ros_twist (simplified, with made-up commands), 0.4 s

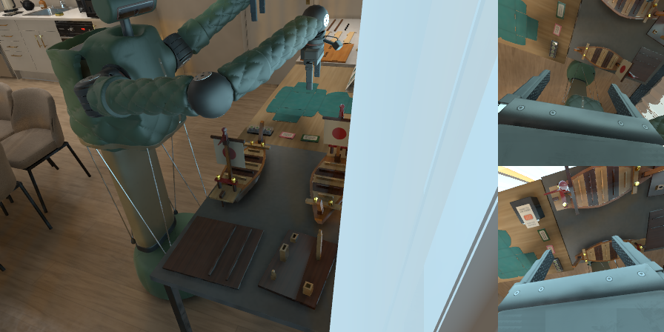R 753 129 415, 1 0 -100, 3 -100 0, 110. L 523 198 623, 0 0 -100, 14 -99 0, 110. Camera 1043 -1044 907, -36 73 -58, 92 39 -8

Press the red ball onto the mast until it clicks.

finished: true
